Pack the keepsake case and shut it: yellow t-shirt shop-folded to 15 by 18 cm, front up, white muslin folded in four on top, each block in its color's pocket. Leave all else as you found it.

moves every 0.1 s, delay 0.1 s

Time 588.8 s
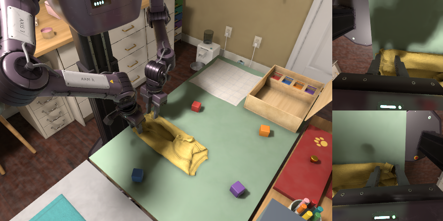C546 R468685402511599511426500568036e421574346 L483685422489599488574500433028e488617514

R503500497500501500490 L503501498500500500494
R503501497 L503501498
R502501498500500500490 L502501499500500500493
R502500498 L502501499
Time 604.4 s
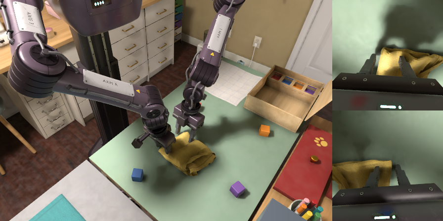C546 R495684377512598513427500568038e432569348 L516683391488599487574500432055e552576457

L503500498500500500487
L503500498
R499500500 L502500498500500500490
R500500499 L502499498500500500490
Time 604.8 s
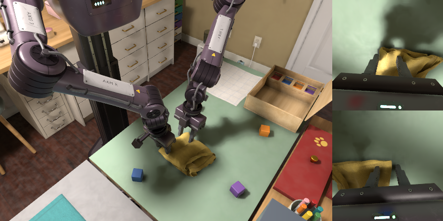C546 R495684377512598513427500568038e432569348 L517683389488598487573500432036e552576456

R502500498500500500494 L502500499500500500496
R502500498 L502500498
R502500498500500500487 L502500498500500500491
R502500498 L502500498
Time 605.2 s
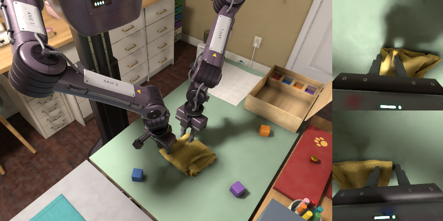C546 R496684377512598513427500568038e432569348 L518683388488598487574500432023e552576456

R502500498500500500486 L502500498500500500494
R502500498 L502500498
R501500498500500501497 L502500498
L502500499
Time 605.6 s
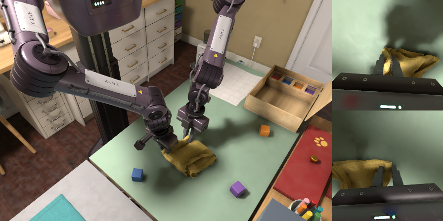C546 R498684375512598513427500568016e432569348 L519683387488598487573500432016e552576455

R500501500500500500500
hold
R499500500500500500494 L500500501500500500492
hold
